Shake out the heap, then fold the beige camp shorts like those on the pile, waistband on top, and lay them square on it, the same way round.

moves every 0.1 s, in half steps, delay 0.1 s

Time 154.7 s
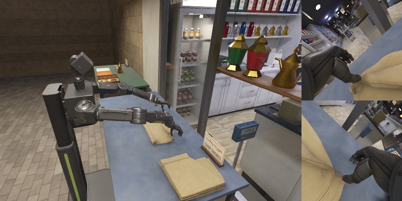C526 R552699508502600500596498529046t513510605i518569606m503569606r489569602l476571592e485623449 L543697607534594508409535478046t512490605i518431606m503431606r489431602l477429592e438637590

R501426498502500494500t500498500i500501500m500502500l500501500 L485434495499500510500i500499500m500499500r500499500
R501416498m500501500 L483428494499500510500t500501500r500499500
R499414497501500496500e496456486 L482426491497500508500
R499436497 L486444493498500506500
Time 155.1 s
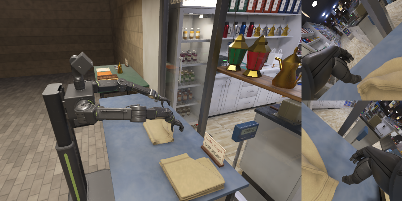C526 R553688508504600501596495529050t513508605i518570606m503570605r489571602l476572592e485617445 L542687606529595507407530477049t512492605i518430606m503430606r489429602l477427592e437629594

R497460497501500498500
R496484499 L492486497
hold
hold
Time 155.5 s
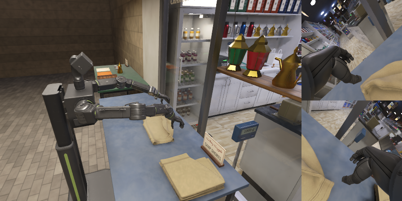C526 R553682508505600502596495529050t513508605i518570606m503570605r489571602l476572592e484613444 L541682606527596507407528477049t512492605i518430606m503430606r489429602l477427592e435624597

hold
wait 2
L492498497
hold
hold
